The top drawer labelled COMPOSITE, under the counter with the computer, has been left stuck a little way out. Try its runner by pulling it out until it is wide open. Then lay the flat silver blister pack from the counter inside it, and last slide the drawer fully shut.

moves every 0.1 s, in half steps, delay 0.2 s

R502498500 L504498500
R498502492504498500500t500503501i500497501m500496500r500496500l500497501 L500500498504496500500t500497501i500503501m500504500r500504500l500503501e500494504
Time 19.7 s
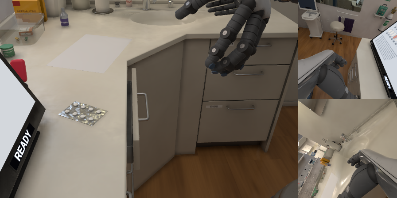C533 R577578567405514471477533592136t521485675i530648677m506649678r482650673l460647646e748584577 L527553390431573502468468589136t521515675i530352677m506351678r482350673l460353646e573468316

R489510480510496500500t500507501i500493501m500493500r500493500l500495503 L494504498508492500500t500493501i500507501m500507500r500507500l500505503e500498502
R477520463520494501500t500510501i500490501m500490500r500490500l500493504 L484512495516484499500t500490501i500510501m500510500r500510500l500507504e506494496
R466530447526490503500t500510500i500490500m500490500r500490500 L478520493522476497500t500490500i500510500m500510500r500510500e504506490
R460536436532488503500t500510500i500491500m500489500r500490500l501494503 L472522491526472497500t500490500i500509500m500511500r500511500l501506503
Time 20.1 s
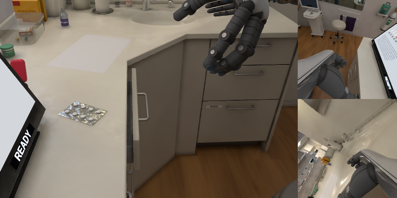C533 R575580563406516470475526593128t521492677i530640678m506642678r482642673l460642649e746586576 L525554390432573502463463585128t521508677i530360678m506358678r482357673l460358649e574467316

R459538434532488503500t500510500i500490500m500489500r500490500l501494503 L472524493526472497500t500490500i500510500m500511500r500511500l501506503
R459534434532490503500t500511500i500490500m500489500r500489500l500492503e455536472 L472526493526472497500t500489500i500510500m500511500r500511500l500508503
R458536436532490503500t500511500i500490500m500490500r500489500l500491503 L472526495526472497500t500489500i500510500m500510500r500510500l500509503
R460536436534488503500t500511500i500490500m500490500r500489500l500493503 L472526497526472499500t500497500i500501500m500501500r500505500l500507503
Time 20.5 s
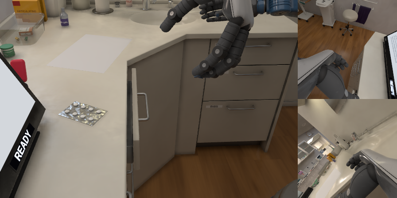C533 R567587551408521466467507594105t521503677i530629678m506629678r482631673l461635652e740592572 L520559389433574501448451571105t522497677i530371678m506371678r482370673l461365652e574472312

R460536436532488501500t500511500i500489500m500489500r500490500l500492501e455528470 L472526499526472499500t500488500i500505500m500503500r500505500l500507501
R460534436532488501500t500510500i500489500m500489500r500490500l500491501e453524472 L474526501526472497500t500499500i500502500m500503500r500502500
R459534434532490503500t500510500i500489500m500489500r500489500l500490500e453524472 L472526501526472497500t500498500i500504500m500505500r500502500l500503500
R461538434532490503500t500509500i500489500m500489500r500489500l500491500 L472528503526472497500t500496500i500502500m500502500r500501500
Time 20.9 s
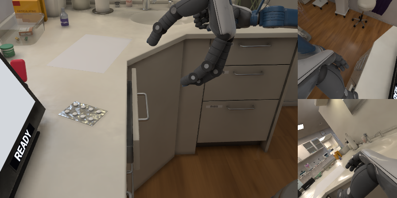C533 R559595538411528465460485590077t521517677i530615678m506616678r482617673l461623655e732598566 L513565388433575501435441548087t522485677i530378678m506377678r482379673l461376655e574482307

R459536434532488503500t500509500i500494500m500490500r500490500l500490500 L470528505526470497500t500485499i500506500m500503500
R460536436532488501500t500508500i500494500m500495500r500495500l500490500e453518470 L472528507526470495500t500501500i500499500m500501500
R460536436532488501500t500502500i500496500m500497500r500497500l500496500e451516472 L472528509526472495500i500499500
R461536434532488501500t500503500l500496500e449514472 L470528511524472495500
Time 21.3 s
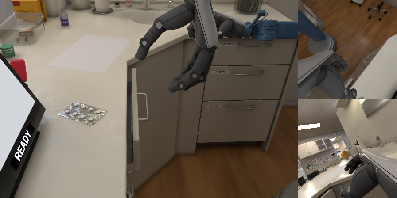C533 R550603524413534465453463580053t521529677i530604678m506602678r482603673l461610655e723603560 L507572389435576501426437522074t522477676i530383678m506381678r482380673l461377655e574489305

R461536434532488501500t500501500i500498500m500498500l500497500e449514470 L470530511524472495500
R459534434532488503500t500507499i500496499m500497499r500499500e447512468 L467530513524470495500
R458534436532488503500t500500499i500500499m500499500e447510468 L467528515526470497500
R458534436532488501500t500499500i500501500m500501500e445508468 L469530519524470495500
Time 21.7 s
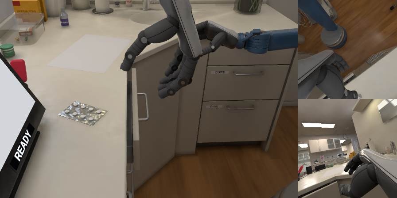C533 R541611511415541466448446566047t521532677i530600678m506600678r482601673l461604655e714606554 L500578391438579501421438495084t521486677i530381678m506381678r482380673l461377655e573495304

R460534436532488501500t500498501e445506468 L467528521524472495500
R461536434532488501500e445504468 L467530523524472493500
R461536434532488503500e443502466 L463528523524470495500
R459534434532490503500 L463528525524470493500
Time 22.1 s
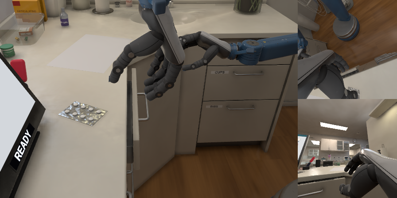C533 R533619497417547469444432547046t521532677i530600678m506600678r482601673l461604655e704608547 L493585395441581501423445468084t521486677i530381678m506381678r482380673l461377655e571503304

R458534436534490501500 L463528529522470493500
R459534434534488501500e437492468 L463528531522470493500
R460534436532488501500e437488470 L461528532522470495500
R460536436532488501500e435486465 L459524534522470495500
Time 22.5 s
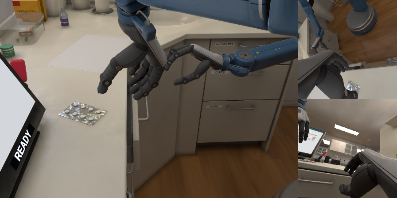C533 R524627484418552474443422525046t521533677i530600678m506600678r482601673l461604655e694609540 L485592400446584502430457444084t521486677i530381678m506381678r482380673l461377655e569514306

R460534436532488501500e435484461 L459524536522470493500
R464530441530490501500e437482464 L456524538522468493500
R470526451524492501500e447484470 L454524540520468493500
R477516467518494501500 L459518536518472495500
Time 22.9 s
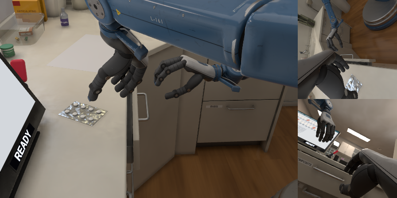C533 R516635471419555480443418501046t521533677i530600678m506600678r482601673l461604655e682606533 L476598407451587504442471424084t521486677i530381678m506381678r482380673l461377655e566529310

R487510477512496498500 L467512533516478497500
R494502488506498500500 L477506523512484498500
R502498494502498500500 L485504515508488498500
L494500510504494500500
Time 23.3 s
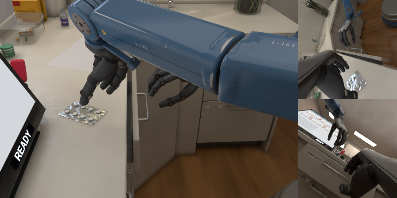C533 R511639464420557484444418489046t521533677i530600678m506600678r482601673l461604655e674604528 L466602415456589506457485411084t521486677i530381678m506381678r482380673l461377655e563543317

R502496500 L498498504
hold
hold
R504496500
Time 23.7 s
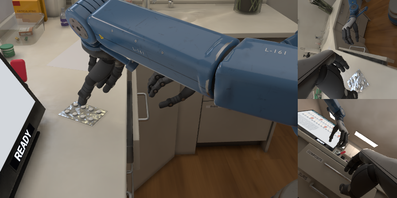C533 R511639464420557483444418488046t521533677i530600678m506600678r482601673l461604655e674604528 L465603416456590506460487409084t521486677i530381678m506381678r482380673l461377655e562545319

hold
hold
R504496500 L506494500
R506494500 L506492500
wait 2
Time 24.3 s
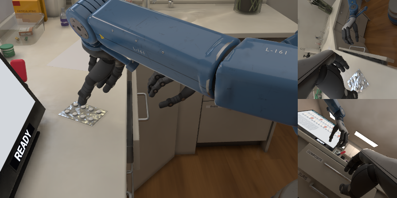C533 R511639464420557483444418488046t521533677i530600678m506600678r482601673l461604655e674604528 L465603416456589507460487409084t521486677i530381678m506381678r482380673l461377655e562545318

L504496498
hold
R500496500t500502500i500499500m500499500r500499500l500499500
R478502497t500506500i500495500m500496500r500496500l500496500
R448510492t500506500i500495500m500495500r500495500l500495500e425454475
R440512490t500505500i500495500m500495500r500495500l500495500e415444471
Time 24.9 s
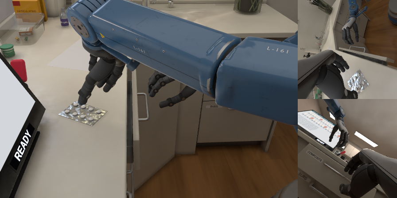C533 R511639464420557483444418488045t521533677i530600678m506600678r482600673l461604655e674604528 L465602416456589507460487409084t521486677i530381678m506381678r482380673l461377655e563544318

R452508496t500505500i500495500m500495500r500495500l500495500e435458471
R478504499t500505500i500495500m500495500r500495500l500495500e467482479
Rt500505500i500495500m500495500r500495500l500495500
Rt500505500i500495500m500496500r500495500l500494500
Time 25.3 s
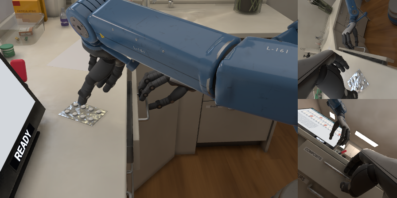C533 R500642462420557483444418488030t522541677i530592678m506593678r482593673l461596655e661595523 L465603416456589507460487409084t521486677i530381678m506381678r482380673l461377655e562544318

Rt500505500i500495500m500495500r500495500l500494500
Rt499505500i500494500m500495500r500495500l500494500 L502498498
Rt499505500i500494500m500495500r500495500l501494500
Rt500505500i500494500m500495500r500495500l501494500
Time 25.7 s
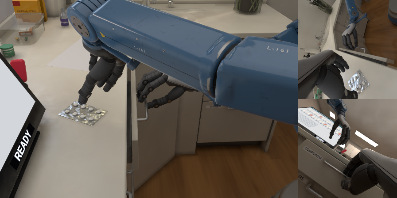C533 R500642462420557483444418488018t522548677i530586678m506587678r482587673l460589655e660595523 L466602416456589507460487409084t521486677i530381678m506381678r482380673l461377655e563544318

Rt500505500i500494500m500495500r500495500l500494500
Rt500505500i500496500m500495500r500495500l500494500
Rt500506499i500499499m500495500r500495500l500495500
R504498500t500500499m500495500r500495500
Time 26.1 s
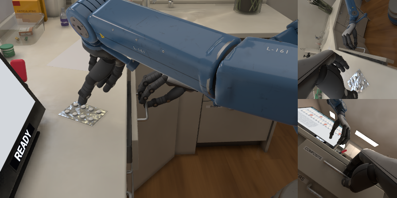C533 R500642462420557483444418488007t521553677i530580679m506581678r482581673l461582655e660595523 L465602416456589507460487409084t521486677i530381678m506381678r482380673l461377655e563544318

Rm500498500r500496500
Rt501510497i500492498m500498499r500498499l500498500
Rt502522493i499487496m500497497r500497499
Rt503531489i499482494m500494496r501496498
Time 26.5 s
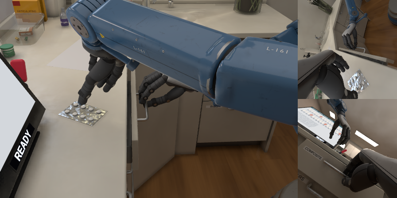C533 R500642462420557483444418488004t521553677i530581678m506577679r482576673l461577655e660595523 L465602416456589507460487409084t521486677i530381678m506381678r482380673l461377655e563544318

R510496500
R522494501
R538494501r500496498
R558494502
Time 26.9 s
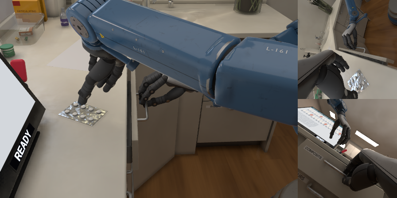C533 R500642462420557483444418488000t522558676i531579679m505577677r483577673l461576655e662596524 L465602416456589507460487409084t521486677i530381678m506381678r482380673l461377655e563544318

R576494503
R596494504
R608494504
R616494505
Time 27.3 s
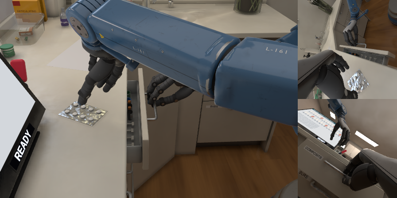C533 R509642463420558483444418488000t522558676i531579679m505577677r482577673l461576655e670601528 L465602416456589507460487409084t521486677i530381678m506381678r482380673l461377655e563544318

R614492504
R612492504
R610492504
R612492504
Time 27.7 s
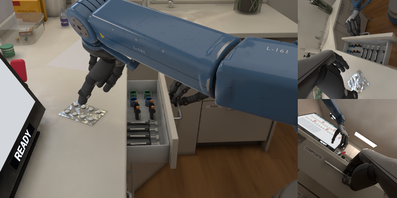C533 R534642464420558484444418488000t522557676i531579679m505577677r482577673l461576655e694609539 L465602416456589507460487409084t521486677i530381678m506381678r482380673l461377655e563544318

R612492504
R614492504
R608492504
R596492504
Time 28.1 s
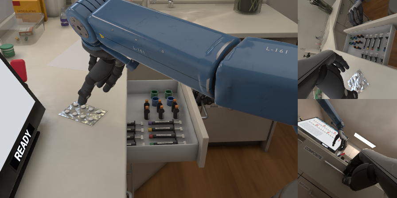C533 R555642466420558483444418488000t522557677i531579679m505577677r482576673l461576655e713612546 L465602416456589507460487409084t521486677i530381678m506381678r482380673l461377655e563544318

R578492503
R562492502
R548494502
R534494501
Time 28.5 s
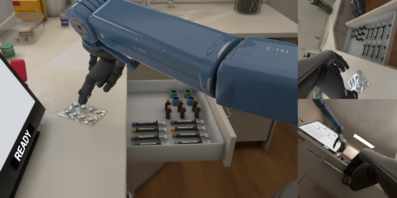C533 R573642467420557483444418488000t522557677i531578679m505576677r482576673l461576655e727612549 L465602416456589507460487409084t521486677i530381678m506381678r482380673l461377655e563544318

R522494501
hold
R508492500
hold
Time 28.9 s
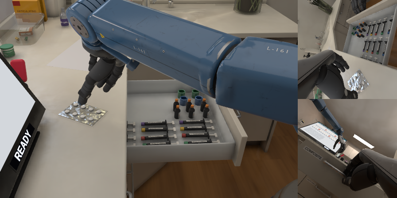C533 R578642467420557483444418488000t522557677i531578679m505576677r482576673l461576655e731612550 L465602416456589507460487409084t521486677i530381678m506381678r482380673l461377655e562545318

hold
L504496500500498500500
L494502502500498490500
L484510503497498478500
L476518507495498470500
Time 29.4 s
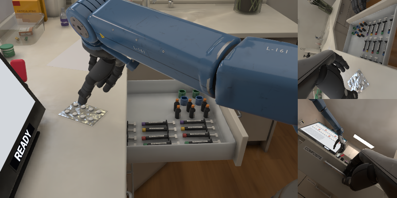C533 R578642467420557483444418488000t522557677i531578679m505576677r482576673l461576655e731612550 L465602416456589506460487409084t521486677i530381678m506381678r482380673l461377655e562545318

R504494502 L474520511493498468500
L474520511493498468500
L474520511493498470500
R504494500 L474526509493496470500
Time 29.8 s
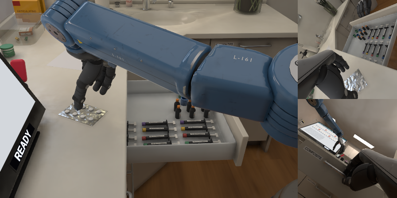C533 R579642467420557483444418488000t522557677i531578678m505576677r482576673l461576655e731612550 L461607416473596505459493409084t521486677i530381678m506381678r482380673l461377655e556553333

L474530509493496470500
L484534507495498480500
L496534506494500492500
L504528498
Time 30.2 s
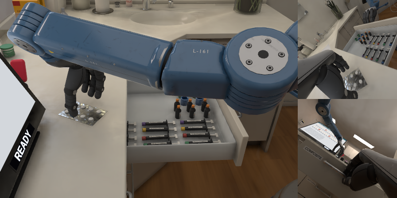C533 R579642467420557483444418488000t522557677i531578679m505576677r482576673l461576655e731612550 L456613418496600503459501409084t521486677i530381678m506381678r482380673l461377655e546554356

L506516498
L504508500
L504508500
L504510500
